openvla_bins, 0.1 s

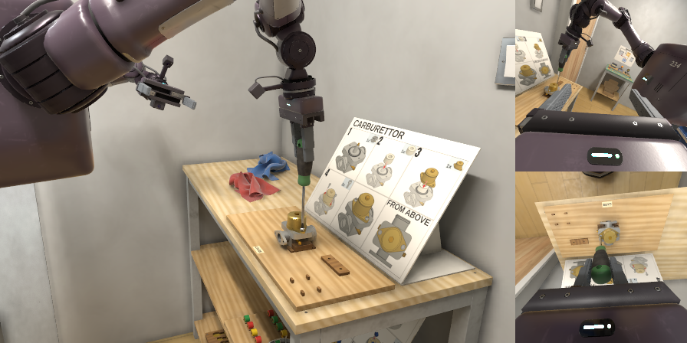R 96 -38 824, 12 94 33, -35 -27 90, 32. L -219 -186 996, 46 32 -83, -83 -19 -53, 110. Base. Camera 427, 1 -96 -28

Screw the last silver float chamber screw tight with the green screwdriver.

128 127 128 128 116 125 0 128 128 128 128 128 128 255 128 128 128
